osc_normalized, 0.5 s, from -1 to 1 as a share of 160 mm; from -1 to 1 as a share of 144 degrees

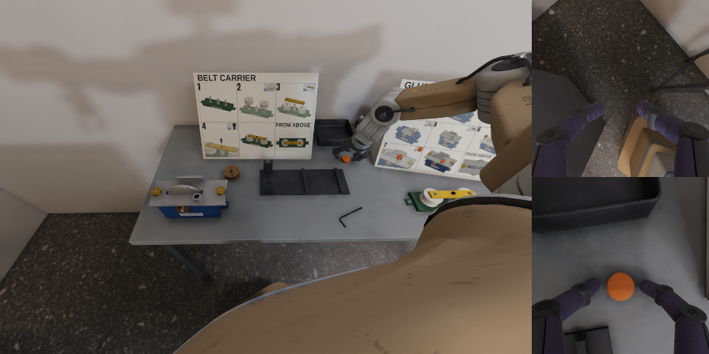R 402 -563 858, 29 -23 -93, -63 -78 0, 44, tips 0 -31 146, 0 30 147. L 350 430 1021, 32 14 -94, 41 -91 0, 36, tips 0 27 146, 0 -26 146. Base. Head -29 53. Camera 82 -36 1440, 53 -29 -80, -48 -88 0

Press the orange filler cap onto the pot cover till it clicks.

[0.000, 0.001, -0.005, 0.000, 0.000, 0.000, 0.82, 0.000, 0.092, -0.028, 0.000, -0.130, -0.045, 0.000, 0.000, 0.000, 0.000, 0.000, 0.000, 0.42, 0.000, 0.000, 0.000, 0.000, 0.000, 0.000, 0.000, 0.000, 0.000, 0.000, 0.000]
